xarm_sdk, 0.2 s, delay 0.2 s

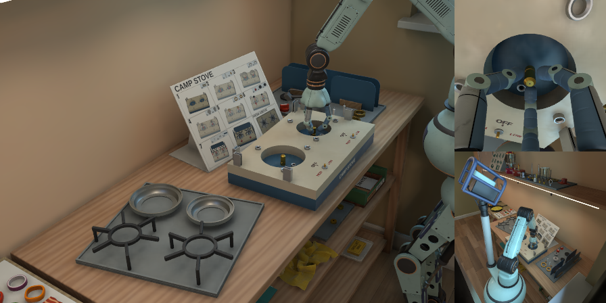R 412 225 897, -1 0 -100, -4 -100 0, 22, tips 0 -19 146, 17 9 146, -16 10 146. Base. Camera -267 1684 1714, 51 -71 -49, -82 -56 -4
arm.set_servo_cartesian([412.4, 224.9, 896.7, 180.0, 0.5, -2.4])
arm.set_gripper_position(134)
arm.move_thumb(0.0, -19.4, 146.4)
arm.move_index(17.5, 8.6, 146.3)
arm.move_middle(-15.8, 9.9, 146.1)
base.move(0.0, 0.0, 0.0)

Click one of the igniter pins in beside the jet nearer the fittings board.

arm.set_servo_cartesian([412.2, 215.0, 932.6, 180.0, 0.5, -2.4])
arm.set_gripper_position(138)
arm.move_thumb(0.0, -19.6, 146.4)
arm.move_index(16.5, 9.6, 146.3)
arm.move_middle(-17.0, 9.5, 146.1)
base.move(0.0, -0.1, 0.0)
